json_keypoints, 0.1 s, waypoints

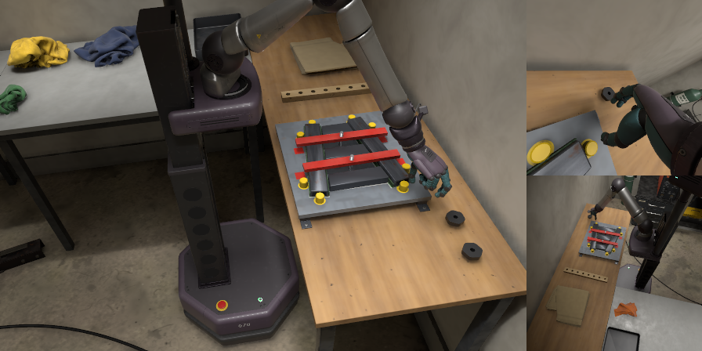R 568 -308 936, 0 0 -100, 67 -74 0, 62, tips 15 8 124, 24 85 126, 6 85 125, -10 40 66, -21 39 60. Base. Camera 48 -1070 1804, 6 71 -70, 99 -14 -6
{"arm": {"points": [568.6, -308.4, 1056.2, 541.2, -277.4, 936.3, 595.8, -338.4, 936.0], "thumb": [14.6, 8.3, 124.1], "index": [24.0, 85.1, 125.5], "middle": [6.0, 85.3, 125.3], "ring": [-9.8, 40.3, 66.0], "little": [-21.0, 38.7, 59.8]}, "base": [0.0, 0.0, 0.000]}

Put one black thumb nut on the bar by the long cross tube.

{"arm": {"points": [603.5, -343.5, 1039.8, 572.3, -317.6, 919.7, 635.4, -369.6, 919.9], "thumb": [14.7, 8.8, 124.1], "index": [23.9, 84.7, 125.5], "middle": [6.0, 84.9, 125.3], "ring": [-9.9, 40.3, 65.0], "little": [-21.6, 39.7, 58.9]}, "base": [0.6, 0.7, 0.000]}
